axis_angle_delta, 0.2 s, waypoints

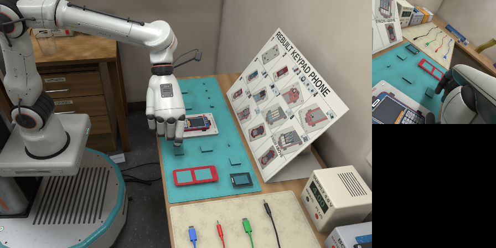R 565 -170 36, 0 1 -100, 13 -99 -1, 32, tips 22 29 159, 23 104 160, 9 62 105, -14 57 93, -30 56 84. Base. Camera 564 -819 704, 4 72 -69, 100 -3 2

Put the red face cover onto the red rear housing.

position: -0.8 -2.0 0.2; rotation: -0.28 0.19 0.94 0.4; gripper: 3.2; thumb: 0.0 0.0 0.0; index: 0.0 0.0 0.0; middle: 0.0 0.0 0.0; ring: -0.1 0.0 0.0; little: 0.1 0.0 0.0
base: 0.0 0.0 0.0
